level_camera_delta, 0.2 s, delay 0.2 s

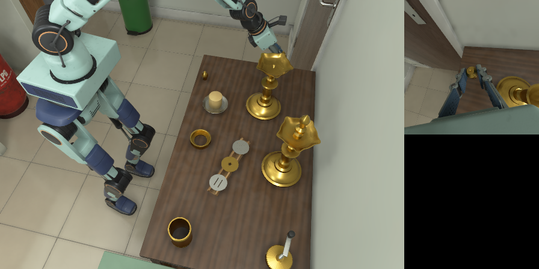R 298 795 868, 61 78 10, 16 0 -99, 28. Base. Camera 932, -1 84 54, 100 1 0

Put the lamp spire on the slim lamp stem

R491399480501507500472 B500500500
